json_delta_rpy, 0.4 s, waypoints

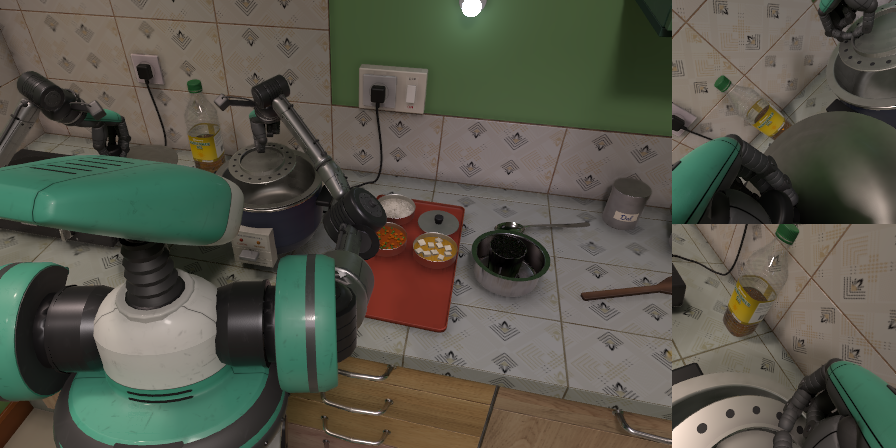R 656 -61 228, -3 8 -100, 97 24 -1, 0, tips 18 37 106, 19 51 107, 7 45 63, -10 43 56, -22 42 51. L 525 229 301, 2 3 -100, -91 41 -1, 15, tips 15 -29 123, 21 -57 124, 5 -59 125, -13 -56 122, -27 -57 110. Base. Camera -441 -244 879, 78 0 -63, -2 -100 -2

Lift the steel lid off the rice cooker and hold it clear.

{"right": {"position": {"x": -0.1, "y": -2.2, "z": -12.4}, "rotation": {"roll": 0.4, "pitch": -0.3, "yaw": 0.0}, "grip": 0.01, "thumb": {"thumb_x": 1.1, "thumb_y": 18.9, "thumb_z": -12.0}, "index": {"index_x": 4.0, "index_y": -17.0, "index_z": -14.0}, "middle": {"middle_x": 0.0, "middle_y": 0.8, "middle_z": 0.1}, "ring": {"ring_x": -0.1, "ring_y": 0.3, "ring_z": -0.3}, "little": {"little_x": 0.7, "little_y": -0.9, "little_z": 0.8}}, "left": {"position": {"x": -0.5, "y": -0.2, "z": 0.9}, "grip": 0.00, "thumb": {"thumb_x": -4.9, "thumb_y": -13.0, "thumb_z": -3.1}, "index": {"index_x": -0.1, "index_y": 1.1, "index_z": -0.1}, "middle": {"middle_x": 0.3, "middle_y": 9.3, "middle_z": -4.3}, "ring": {"ring_x": 0.9, "ring_y": 4.8, "ring_z": -1.9}, "little": {"little_x": 0.1, "little_y": -0.8, "little_z": 0.0}}}
